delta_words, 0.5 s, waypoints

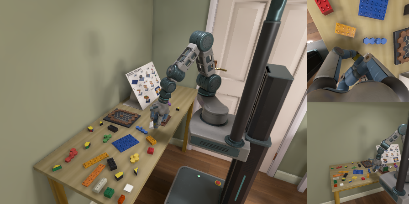R 39 631 903, -21 98 -3, -10 1 100, 21, tips 0 -20 157, -23 0 97, 0 20 158, 14 0 131. Base. Camera 701, 2 47 88, 100 -4 0

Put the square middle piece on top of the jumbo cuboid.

R right 29 up 60 away 103 ccw 11 close 15t500503499i499500501m500494497r503500497 B500500500
